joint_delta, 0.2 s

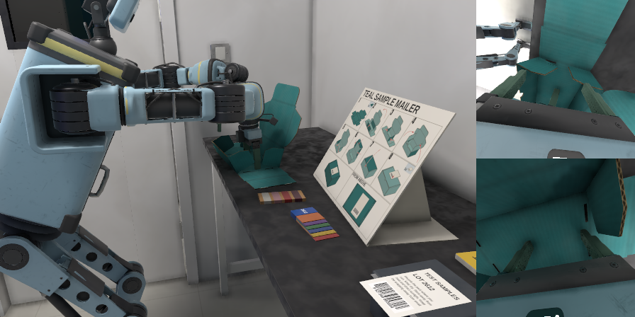R joints 115 0 -97 69 -94 81 -111, 547 50 845, 6 0 -100, 1 -100 0, 94. L joints 117 43 -86 90 -77 89 -41, 532 211 926, -14 -22 -97, 99 1 -14, 110. Torso joints 387. Base. Camera 186 -1104 1235, 25 92 -30, 96 -27 -5

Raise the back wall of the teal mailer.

R494493491489494499506501 L492515499529498492517500 B500500500
